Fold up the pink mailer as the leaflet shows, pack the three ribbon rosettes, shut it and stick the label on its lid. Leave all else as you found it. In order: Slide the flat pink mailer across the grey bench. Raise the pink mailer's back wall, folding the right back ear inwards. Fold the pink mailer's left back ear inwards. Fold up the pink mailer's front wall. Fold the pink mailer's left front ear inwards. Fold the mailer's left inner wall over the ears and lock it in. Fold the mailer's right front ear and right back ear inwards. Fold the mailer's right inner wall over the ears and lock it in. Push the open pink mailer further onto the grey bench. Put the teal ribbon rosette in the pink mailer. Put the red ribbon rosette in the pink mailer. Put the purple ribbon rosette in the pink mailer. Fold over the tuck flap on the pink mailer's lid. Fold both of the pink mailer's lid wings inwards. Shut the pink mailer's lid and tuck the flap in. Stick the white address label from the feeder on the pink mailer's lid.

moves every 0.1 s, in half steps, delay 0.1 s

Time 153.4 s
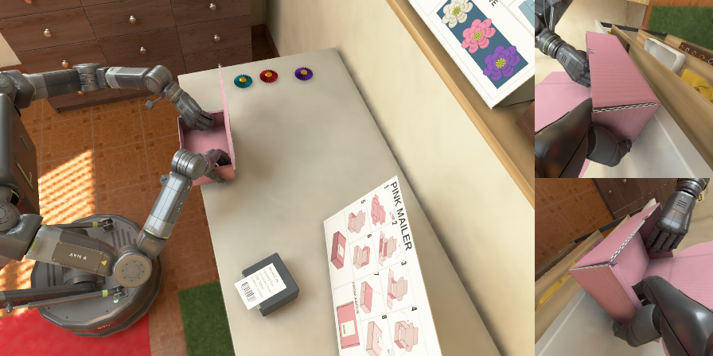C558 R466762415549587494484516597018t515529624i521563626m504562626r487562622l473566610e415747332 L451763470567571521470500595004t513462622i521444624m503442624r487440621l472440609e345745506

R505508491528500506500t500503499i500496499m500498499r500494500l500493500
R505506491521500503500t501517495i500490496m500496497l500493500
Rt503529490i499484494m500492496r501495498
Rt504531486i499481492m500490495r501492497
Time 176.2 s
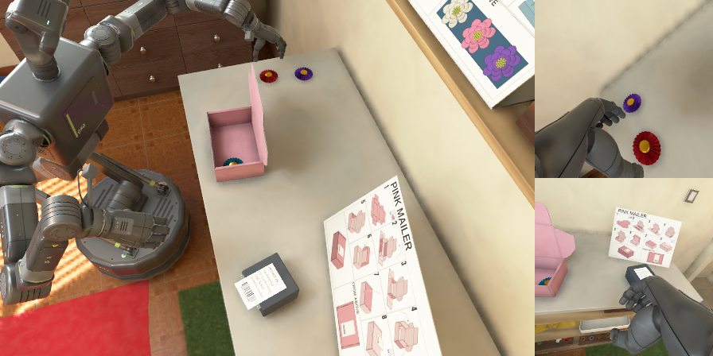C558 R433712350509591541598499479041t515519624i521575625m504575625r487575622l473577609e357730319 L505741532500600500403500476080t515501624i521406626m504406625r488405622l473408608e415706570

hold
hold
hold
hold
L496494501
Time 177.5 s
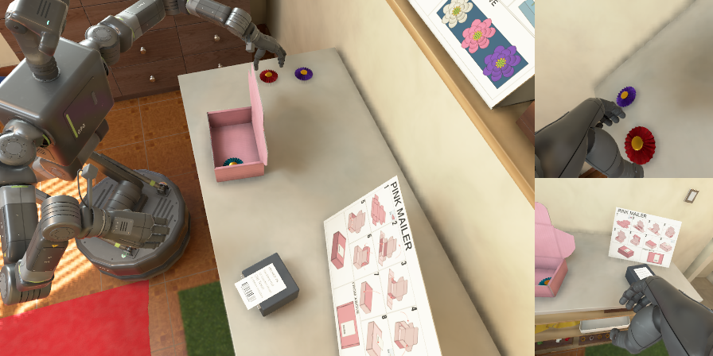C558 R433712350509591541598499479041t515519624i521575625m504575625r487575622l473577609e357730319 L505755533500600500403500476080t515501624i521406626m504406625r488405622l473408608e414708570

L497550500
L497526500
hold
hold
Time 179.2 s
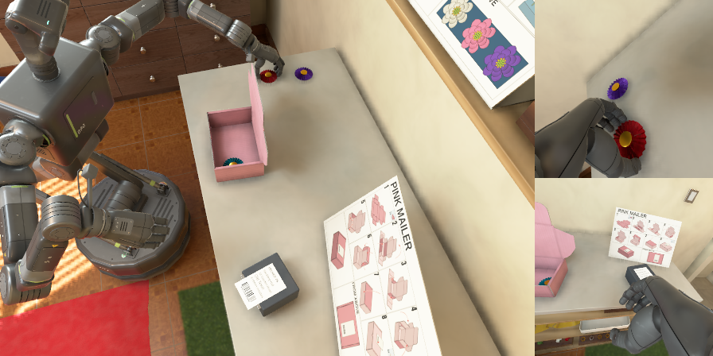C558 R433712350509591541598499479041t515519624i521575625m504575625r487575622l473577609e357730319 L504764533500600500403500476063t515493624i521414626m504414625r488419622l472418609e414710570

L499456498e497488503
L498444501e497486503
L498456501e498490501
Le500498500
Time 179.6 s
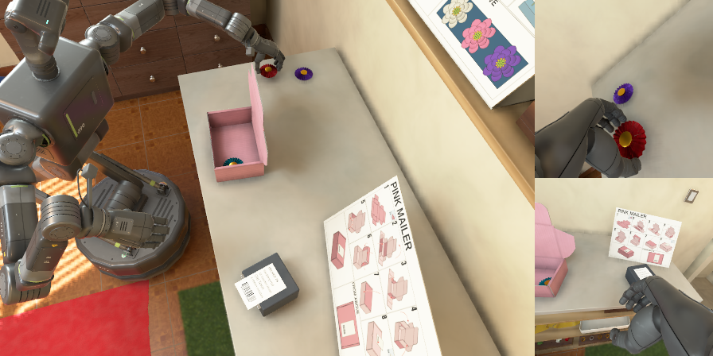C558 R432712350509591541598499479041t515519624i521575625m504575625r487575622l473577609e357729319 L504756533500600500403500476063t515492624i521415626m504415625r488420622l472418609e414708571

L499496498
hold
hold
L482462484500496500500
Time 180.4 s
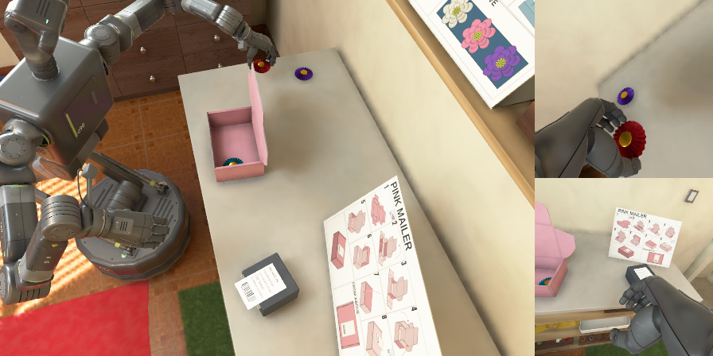C558 R432712350509591541598499479041t515519624i521575625m504575625r487575622l473577609e357729319 L496745525500600500404500471062t515492624i521415626m504415625r488420622l472418609e413706571

L413474416500492500500
L411474417501492502500t499494500i501503500r500501500l500501500e529496484
L411476417500492503500
L415474415500492503500
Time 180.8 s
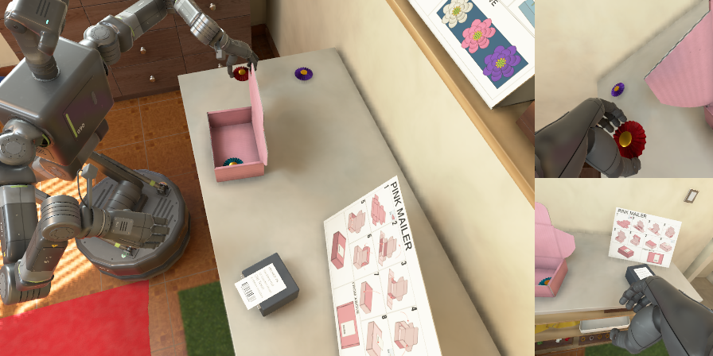C558 R432712350509591541598499479041t515519624i521575625m504575625r487575622l473577609e357730319 L477739507501600500406501465062t514492624i521415626m504415625r488420622l472418609e418706568

L419476408500490503500
L442478398498490501500e589482419
L470484388500492500500e595464401
L497488380501492502500e592448388
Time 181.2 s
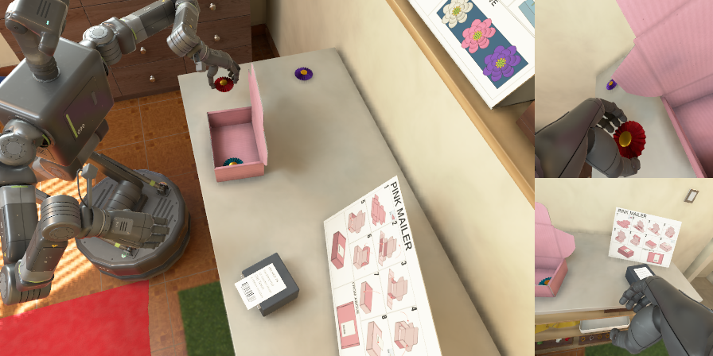C558 R432712350509591541598499479041t515519624i521575625m504575625r487575622l473577609e357730319 L465736490501600500409500459061t514491624i521415626m504415625r488421622l472418609e429705559

L515494379501492502500e578440381
L524494382498492501500t501495500m500503500e560434384
L527496385498492501500e544430384
L527500385e530426379
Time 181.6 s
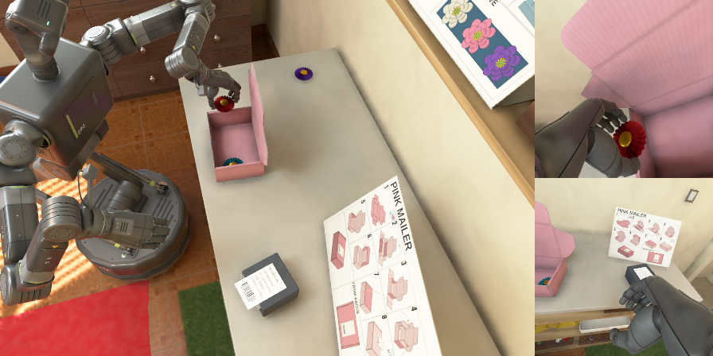C558 R433713350509591541598499479041t515519624i521575625m504575625r487575622l473577609e357730319 L468735466500600500411500454061t514491625i521415626m504415625r488421622l472418609e445694536

L525510389e518432384
L520542411499500498500e513466406
L514578442e515512433
L507608474
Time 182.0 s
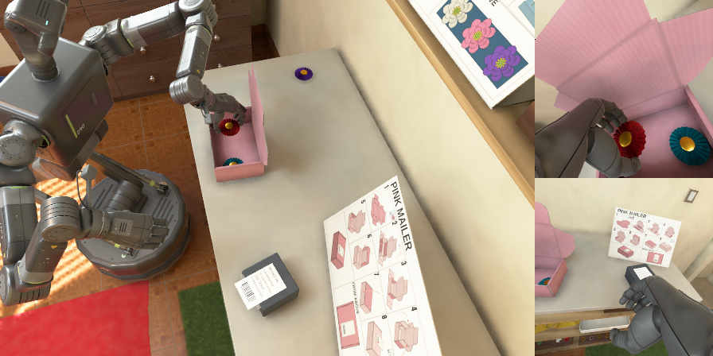C558 R432712350509591541598499479041t515519624i521575625m504575625r487575622l473577609e357729319 L473740445500600501412500452061t515491625i521415626m504415625r488421622l472418609e450681513

L502610493
L498586504
L497556503
L497530503
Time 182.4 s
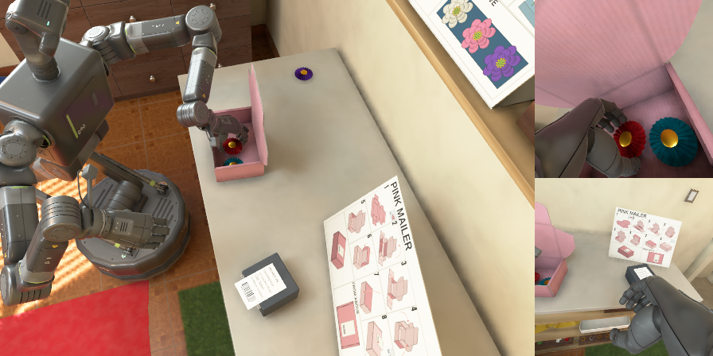C558 R433712350509591541598499479041t515519624i521575625m504575625r487575622l473577609e357730319 L474760443499600500412500452061t515491625i521415626m504416625r488421622l472418609e453691508

L498518501t501496500m500502500l500501500
L500508503t500499500i500501500m500501500l500501500
Lt500501500i500499500m500499500r500499500l500499500
Lt500501500i500499500m500498500r500498500l500498500
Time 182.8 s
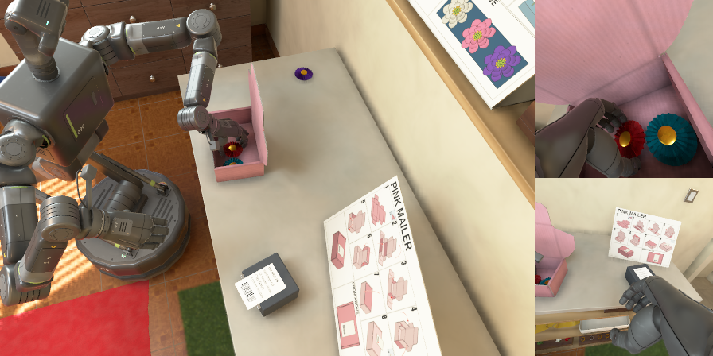C558 R432712350509591541598499479041t515519624i521575625m504575625r487575622l473577609e357730319 L474763443500600500412500453062t515492624i522415626m504416625r488420622l472419609e453695507

Lt500502500i500498500m500497500r500497500l500497500
Lt500502500i500497500m500497500r500497500l500497500
Lt500505500i500494500m500494500r500493500l500493499
Lt500506500i500494500m500494500r500488500l500490498
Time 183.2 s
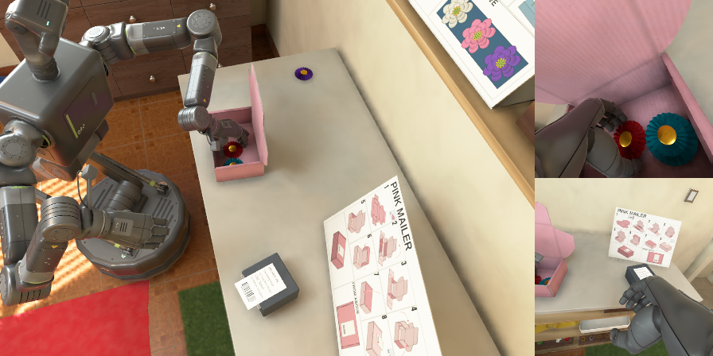C558 R432712350509591541598499479041t515519624i521575625m504575625r487575622l473577609e357730319 L474763443500600500412500452067t515494624i522412626m503412625r488417622l472415609e453695508

Lr500490500
hold
L498496501
L498484501i499500500e499486498
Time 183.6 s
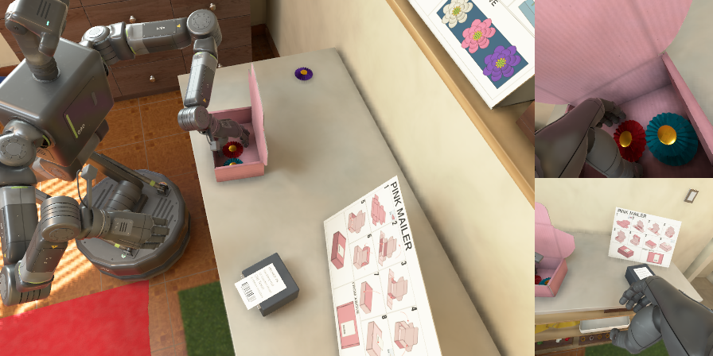C558 R432712350509591541598499479041t515519624i521575625m504575625r487575622l473577609e357730319 L474763443500600500412500452077t515500624i522407626m503407625r488406622l472406607e453695508

L498466501
L500438503
L500412503t500501500i500498500m501498500r500499500l500498499
L499392506500502500500e486442514
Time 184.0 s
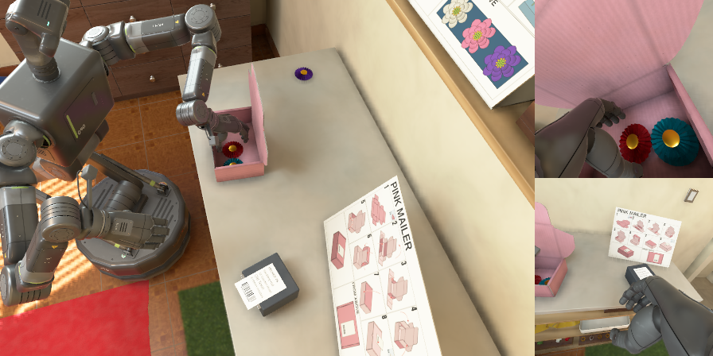C558 R432712350509591541598499479041t515519624i521575625m504575625r487575622l473577609e357730319 L474755443500600500412500452078t515500624i521407626m503407625r488406622l472406607e453691508

L496388514500506500500e481436518
L488408546500506500500e469432551
L479440582500506500500e466452585
L474472607500506500500
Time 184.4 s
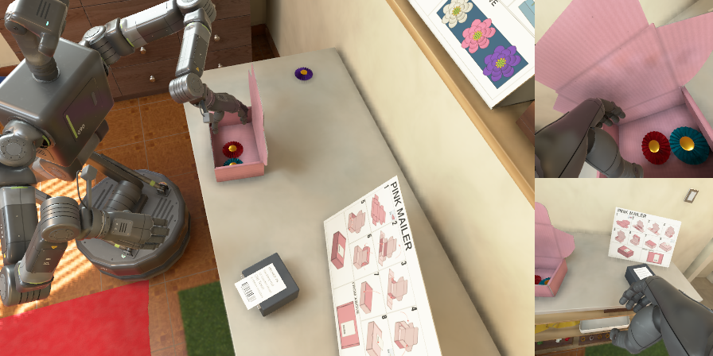C558 R432713350509591541598499479041t515519624i521575625m504575625r487575622l473577609e357730319 L473736449500600500411500455080t515501624i521405626m504405625r488405622l473406607e449678514

L472490617500506500500
L470500618500506500500
L472498617500506500500
L477498617501506502500e430532617
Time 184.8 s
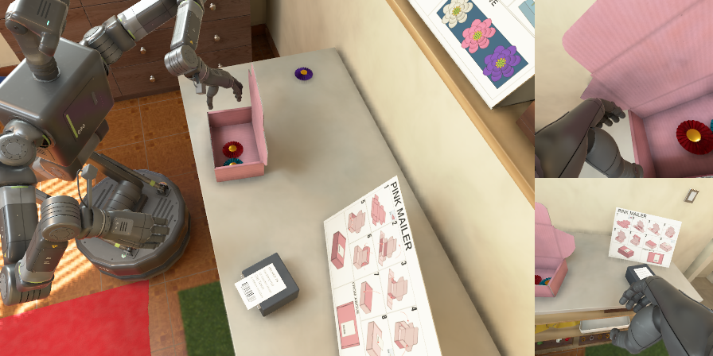C558 R432712350509591541598499480041t515519624i521575625m504575625r487575622l473577609e357730319 L467733474500600500408500460080t515501624i521405626m504405625r488405622l473406607e438680543

L487500614501506502500e421536612
L518502607500508500500
L550504596500508500500
L580508579503506500500
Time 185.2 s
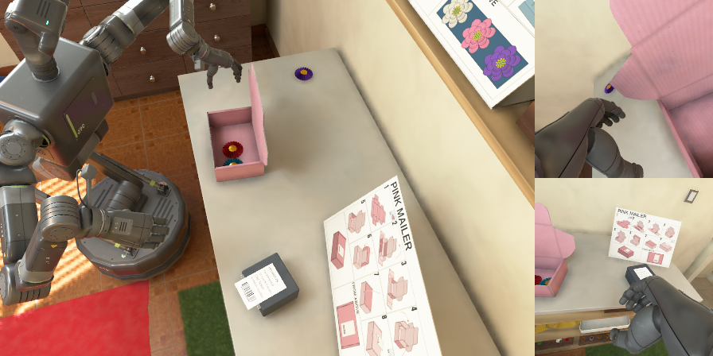C558 R432712350509591541598499479041t515519624i521575625m504575625r487575622l473577609e357730319 L468734494500600499407500464080t515501624i521405626m504405625r488405622l473406607e426686560

L595510565503506500500
L601508557502506499500
L601508557499506498500
L602506558499506498500
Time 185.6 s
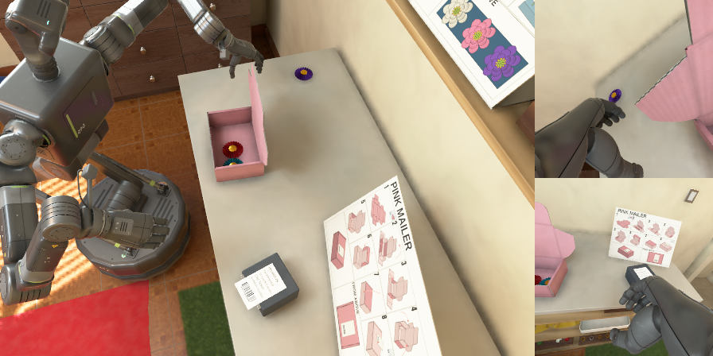C558 R433712350509591541598499479041t515519624i521575625m504575625r487575622l473577609e357730319 L487736507499600500405499468080t515501624i521405626m504405625r488405622l473406607e420692566

L602506558500506497500
L603506555500506497500
L603508555500506497500
L601506554500506497500e537492470
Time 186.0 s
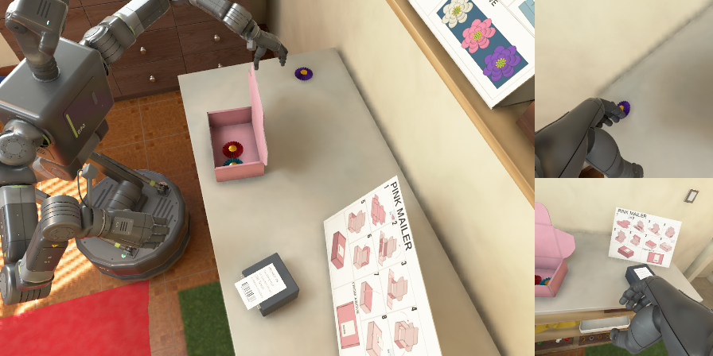C558 R433712350509591541598499479041t515519624i521575625m504575625r487575622l473577609e357730319 L510738520499600500404499473080t515501624i521405626m504405625r488405622l473406607e424694563

L601506554500506497500e538490464
L603504555500506497500
L597506552500506497500
L584504542
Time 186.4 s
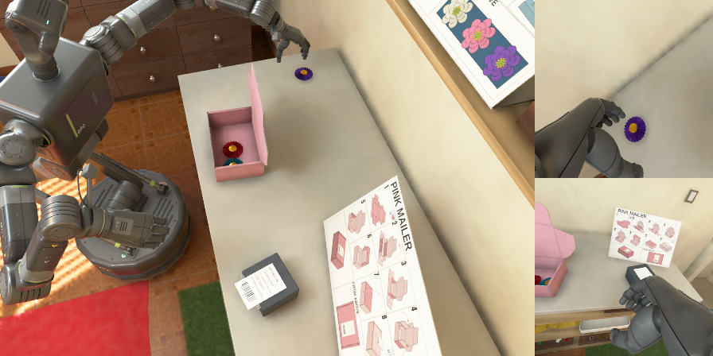C558 R433712350509591541598499479041t515519624i521575625m504575625r487575622l473577609e357730319 L531740532500600500403500477080t515501624i521405626m504405625r488405622l473406607e432693555

L561502527499504498500
L533498512
hold
hold
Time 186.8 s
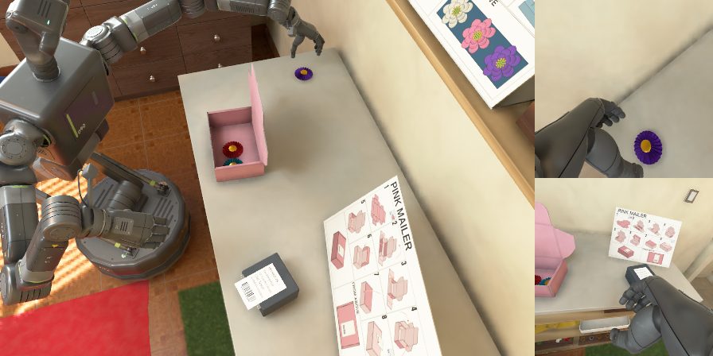C558 R433712350509591541598499479041t515519624i521575625m504575625r487575622l473577609e357730319 L539741536499600500402499479080t515501624i521405626m504405625r488405622l473406607e438694548

hold
hold
L499534498
L499570498
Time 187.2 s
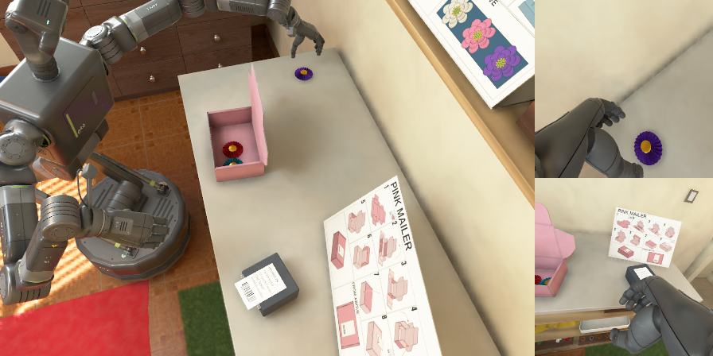C558 R432712350509591541598499479041t515519624i521575625m504575625r487575622l473577609e357730319 L539741536500600500402500479080t515501624i521405626m504405625r488405622l473406607e438694548

L498592501501498502500
L500586500e506526492
L499572498502500499500
L497552500
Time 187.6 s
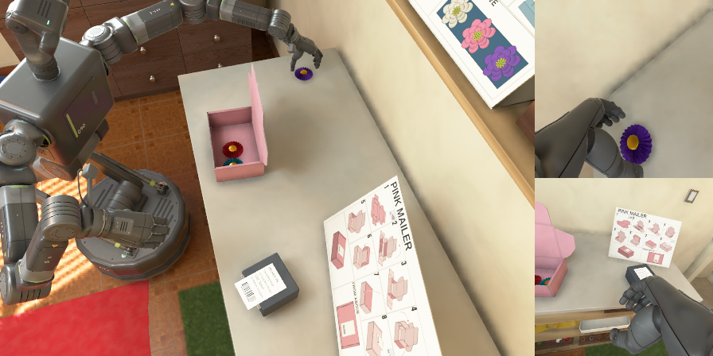C558 R433712350509591541598499479041t515519624i521575625m504575625r487575622l473577609e357730319 L539759536499600500402499478080t515501624i521405626m504405625r488405622l473406607e439699548

L497526500
L497508500
hold
Lt500497500i500502500m500503500r500502500l500504501
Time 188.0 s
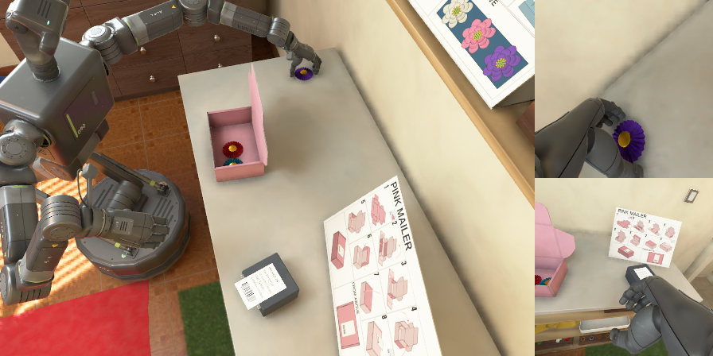C558 R433712350509591541598499479041t515519624i521575625m504575625r487575622l473577609e357730319 L539765536500600501402500479080t515501624i521405626m504405625r488405622l473406607e439702548

Lt500492500i500508500m500509500r500507500l500509502
Lt500488500i500511500m500512500r500511500l499513501
Lt500489500i500511500m500512500r500511500
Lt500501500i500506500m500499500r500511500l499505498
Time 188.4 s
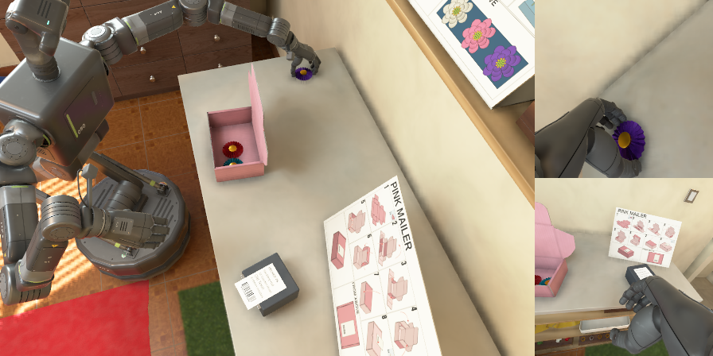C558 R433712350509591541598499479041t515519624i521575625m504575625r487575622l473577609e357730319 L539764536500600501402500479066t515495624i521414626m504413625r488414622l473419611e439702548

Lt500496500i500499500m499500500r500502500l500495499
Lt500493500i500499500
Lt501492500m500502500l500496500
Li500503500r500500499
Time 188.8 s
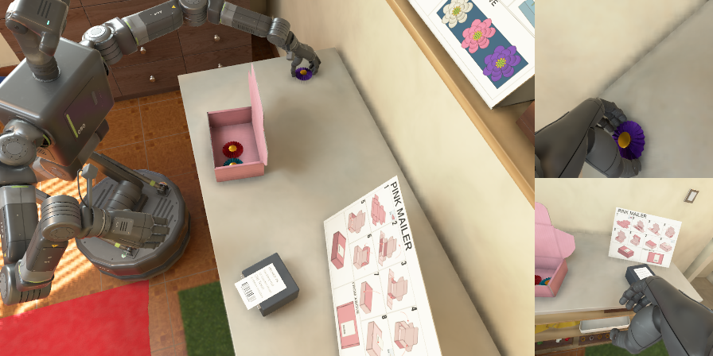C558 R433712350509591541598499479041t515519624i521575625m504575625r487575622l473577609e357730319 L539764536500600501402500479065t515493624i521413626m504412625r488418622l473416609e439702548

Lt500495500i500504500m501504500l500501500
L497496500r500501500
L497488500t500495500i500504500l500501500
L497476500
L498456501
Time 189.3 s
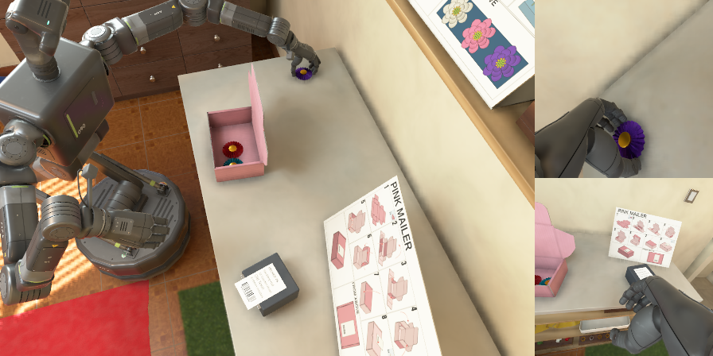C558 R433712350509591541598499479041t515519624i521575625m504575625r487575622l473577609e357730319 L539763536500600501402500479063t515493624i521415626m504414626r488419622l473417609e439701548

L498444501
L497458500t500494500m500503499r500501500l500501500
hold
L497496500
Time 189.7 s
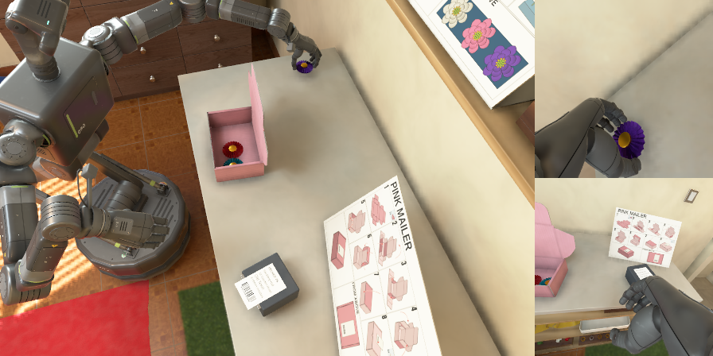C558 R432712350509591541598499479041t515519624i521575625m504575625r487575622l473577609e357730319 L539755536500600501402500479062t515492624i521415626m504415625r488420622l473418609e438699549

hold
hold
L477464488500508500500
L453436474500516500500
L423434457499520498500e450474556
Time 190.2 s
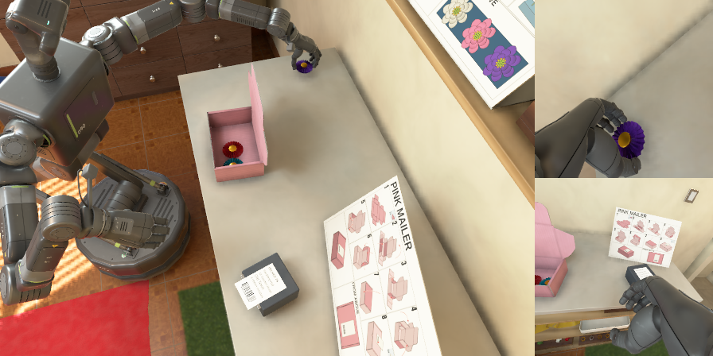C558 R433712350509591541598500479041t515519624i521575625m504575625r487575622l473577609e357730319 L537752535500600501402500482062t515492624i521415626m504415625r488420622l473418609e435697553

L404462447500520500500e440488560
L395480441500520500500e442498555
L394482440500522503500
L392484441500522503500
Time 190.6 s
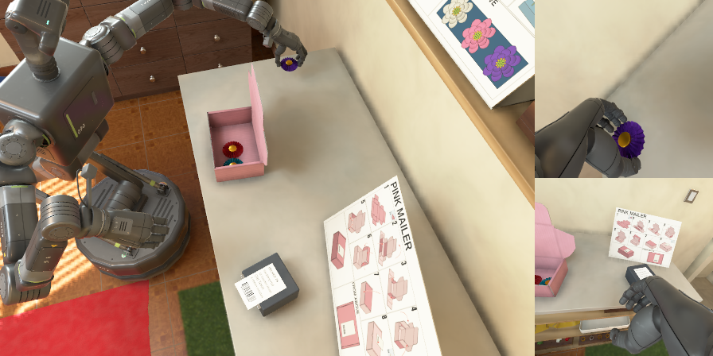C558 R432712350509591541598499479041t515519624i521575625m504575625r487575622l473577609e357730319 L518744524501600501400501496061t515492624i521415626m504415625r488420622l473418609e423695564

L392482441498522501500
L392482441498520501500
L392482438500522503500
L392484438500522503500
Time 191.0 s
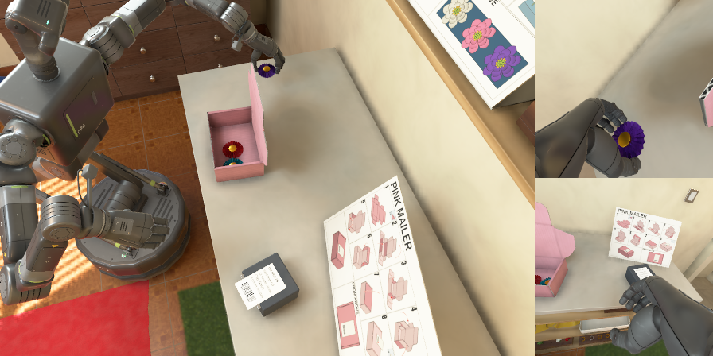C558 R432712350509591541598499480041t515519624i521575625m504575625r487575622l473577609e357730319 L497741513501600500401501510061t515491624i521415626m504415625r488420622l473418609e414698570

L392482438498522501500
L392482441498520501500
L395482439500520503500
L407484424500522503500
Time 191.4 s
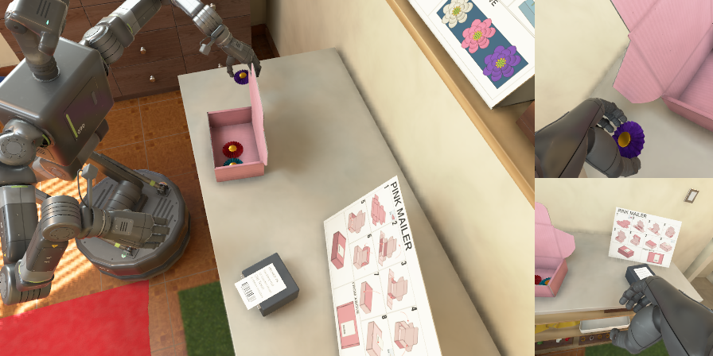C558 R433712350509591541598499480041t515519624i521575625m504575625r487575622l473577609e357730319 L476738501501600500403501524061t515491624i521415626m504415625r488420622l473418609e409700573

L426484410501522502500e535474476
Re497498500 L463488396500518500500e567456455
L494492386498516501500e586444432
L516500381
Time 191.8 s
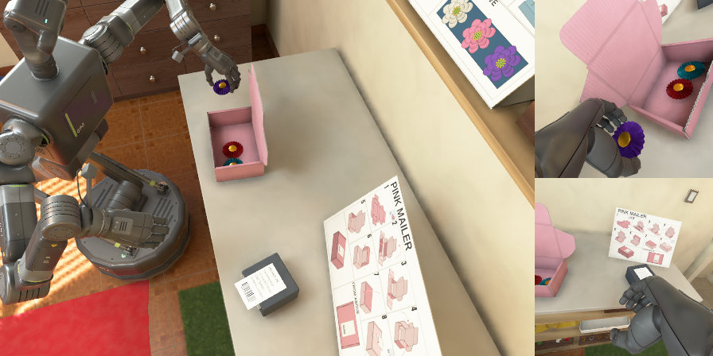C558 R432712350509591541598499479041t515519624i521575625m504575625r487575622l473577609e357729319 L464735486501600501407501536061t515491624i521415626m504415625r488420622l473418609e416695569

L523508386
L518542408500500500500
L512578439
L504606473
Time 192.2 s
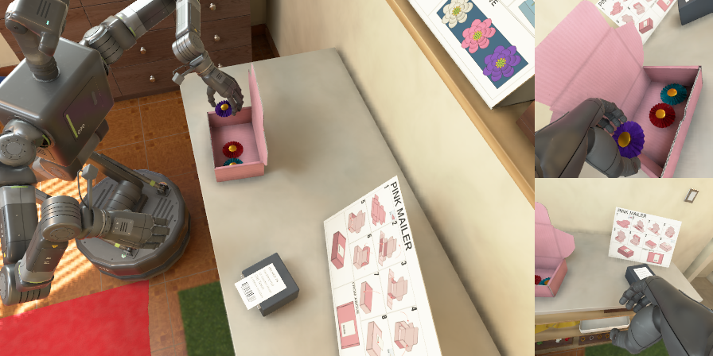C558 R433712350509591541598499479041t515519624i521575625m504575625r487575622l473577609e357729319 L468738463500600501408500540061t515491624i521415626m504415625r488420622l473418609e434687552

L501610494e520546483
L497588503e511534494
R502494506499500498500t500503500i500497500m500497500r500497500l500496500 L497556503e506522495
R521484532490504498500i500499500m500499500r500496500 L498530501
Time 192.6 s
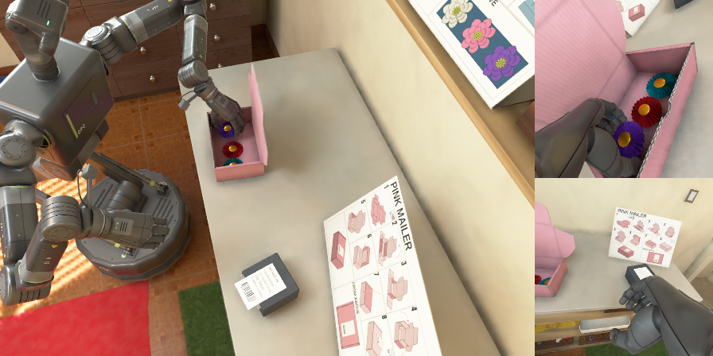C558 R433712350509591541598499479041t515519624i521575625m504575625r487575622l473577609e357730319 L469759459500600501408500540061t515491624i521415626m504415625r488420622l473418609e439695547

R541472562481506495500t501508499i500497500m500498500r500496500e560462507 L500518503r500501500l500501500
R555464582475508492500t501500500i501500500e581448514 L500508503t500499500i500501500m500501500
R557464585475508492500t500503500i500497500m500498500e583440519 L500500503t500501500i500499500m500499500r500499500l500499500
R556466584475508492500t499499500i500498500m500498500e584436527 L498486501t500501500i500498500m500498500r500498500l500498500
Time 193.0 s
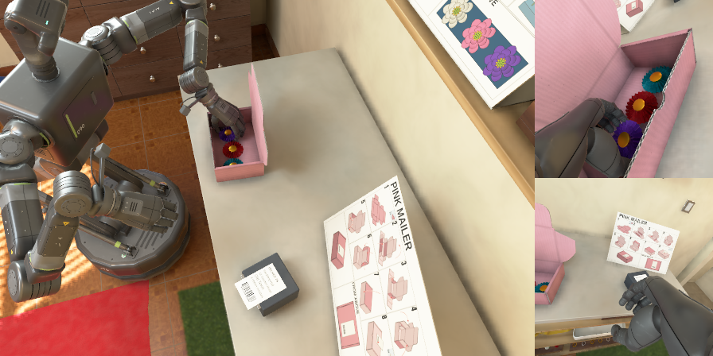C558 R440708359513594531597494476033t516524624i521572625m504573625r487571622l473574609e367723320 L469763459500600500408500540061t515492624i521416625m504415625r488421622l473419609e439697547

R555462582475508492500t500503500m500499500e577422530 L500466500t500502500i500497500m500497500r500497500l500497500
R553464581475508492500t500499500m500499500e572418537 L498438501t500503500i500497500m500497500r500496500l500497500
R555464582475510492500e575420547 L496416501499502498500t500496500i500503500m500503501r500503500l500504500
R553468581475510492500e571422555 L496422501497516497500t500490500i500509500m500510501r500510500l500510500
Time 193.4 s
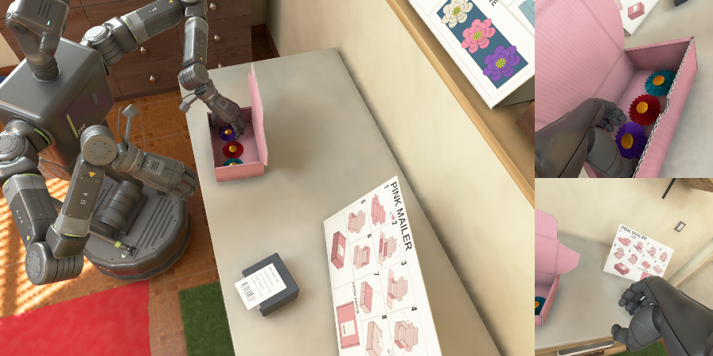C558 R452702375519597513595485473031t515525624i521570625m504571625r487571622l473574609e383708326 L469758459500600500408500540066t515494624i521413626m504412625r488418622l473416609e439694547

R552468579475508492500e564420562 L493446501496530495500t500488500i500511500m500512500r500512500l500511500
R545472567479506494500e551434559 L493460501496538495500t500488500i500512500m500512500r500505500l499505500
R532478549485504494500e534452545 L493464501495538497500t500499500i500501500m500501500l499500500
R516490523e516476523 L493464498495538497500t500495499i500503499m500502499r500501500l500501500
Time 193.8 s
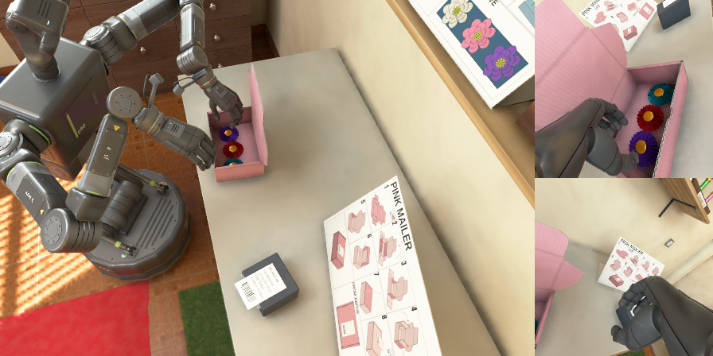C558 R463695390524597495593476471032t515523624i521570625m504570625r487571622l473574609e396693338 L468746460503600498416503554043t515482625i521424626m504424625r488428622l473426609e434690552

R504494505 L493464498495538494500t500498500i500504500m500504500
L493462495495540494500t500496500i500505500
L494466492495538494500t499500500i500499500m500499500
R497498500500500500500 L497468487496538495500t500494499i500502499m500501499
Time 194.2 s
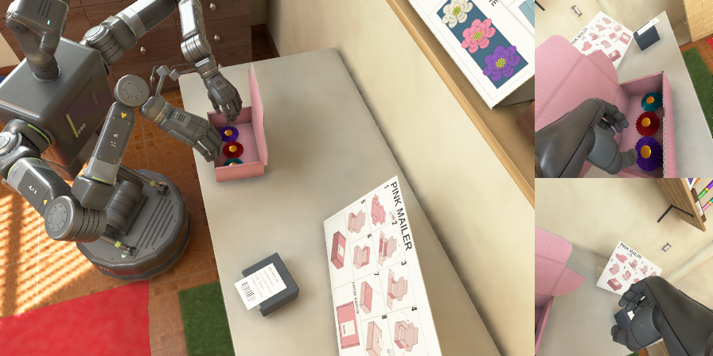C558 R465694393525597492592474471032t515523624i521570625m504570625r487571622l473574609e398690341 L467739459505600493434508575035t515479624i521429625m504428625r488429622l473427609e429691557

L499470480495538494500t500498500i500501500m500501500
L501476473493538495500t500498500i500502500
L501482470495540494500t500497500i500502500m500502500
L505488468495540494500t500501500i500500501m500501500e521498478
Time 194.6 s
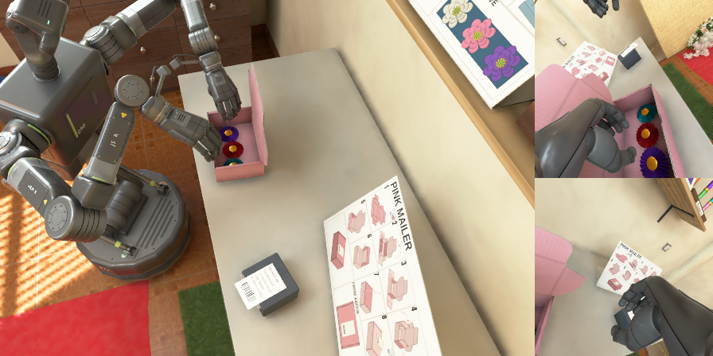C558 R465694393525597492592474471032t515523624i521570625m504570625r487571622l473574609e398690341 L467733455506599488456513589031t515476624i521430625m504429625r488429622l473427609e430691557

L505494468495538494500
R496498498 L506496466495538494500i500499500
L506498466495538494500
L506498466495540494500
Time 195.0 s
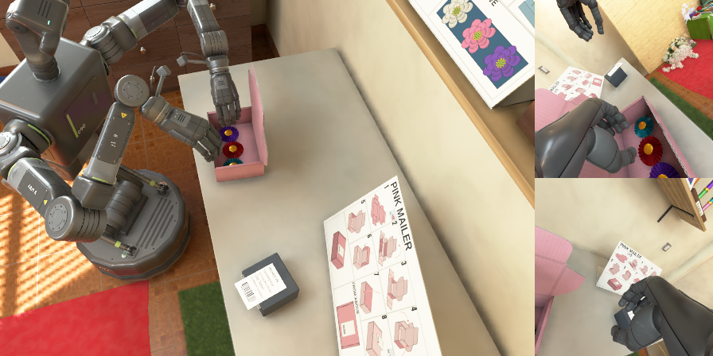C558 R465694393525597492592474471032t515523624i521570625m504570625r487571622l473574609e398690341 L469732448506598482486518597031t515476624i521430626m504430625r488429622l473427609e436692551

L505498468496538495500
L506498466496538495500
L506498466495538494500
L504498473495532494500e525510461
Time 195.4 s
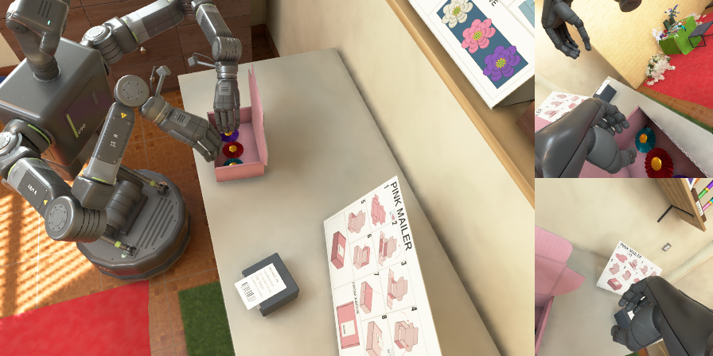C558 R465694393525597492592474471032t515523624i521570625m504570625r487571622l473574609e398690341 L470732442504598479509521597032t515477624i521429625m504430625r488429622l473427609e440695545

L503498482496522495500
L500498490499512498500
hold
hold
